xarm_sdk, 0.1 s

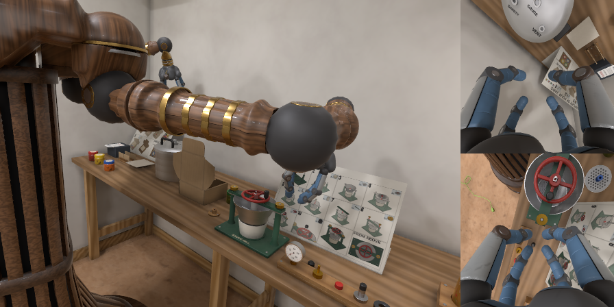R 576 -435 993, -21 20 -96, 94 -24 -26, 35, tips 0 -28 179, 27 0 179, 0 27 179, -28 0 178. L 607 545 1230, 29 17 -94, -93 -17 -32, 69, tips 0 45 179, 45 0 179, 0 -44 179, -44 0 178. Base. Camera -72 -902 1304, 60 76 -25, 80 -60 8
right.set_servo_cartesian([576.3, -435.0, 993.4, -165.0, -7.7, 73.8])
right.set_gripper_position(154)
right.move_thumb(0.0, -27.6, 178.8)
right.move_index(27.3, -0.1, 178.7)
right.move_middle(0.3, 27.3, 179.1)
right.move_ring(-27.5, 0.3, 178.5)
left.set_servo_cartesian([607.0, 544.6, 1229.8, -161.1, 6.2, -77.3])
left.set_gripper_position(302)
left.move_thumb(0.0, 44.5, 178.8)
left.move_index(44.6, 0.0, 178.5)
left.move_middle(-0.1, -44.5, 178.6)
left.move_ring(-44.1, -0.3, 178.5)
base.move(0.0, 0.0, 0.0)

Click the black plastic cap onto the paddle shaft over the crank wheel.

right.set_servo_cartesian([590.8, -485.2, 963.0, -159.9, -12.6, 79.9])
right.set_gripper_position(152)
right.move_thumb(0.0, -27.1, 178.9)
right.move_index(27.4, -0.1, 178.7)
right.move_middle(0.3, 27.5, 179.0)
right.move_ring(-27.7, 0.3, 178.4)
left.set_servo_cartesian([607.1, 544.7, 1229.4, -161.2, 6.1, -77.3])
left.move_thumb(0.0, 44.5, 179.3)
left.move_index(44.8, 0.0, 178.3)
left.move_middle(-0.1, -44.7, 178.4)
left.move_ring(-44.4, -0.3, 178.6)
base.move(-0.1, 0.0, 0.0)
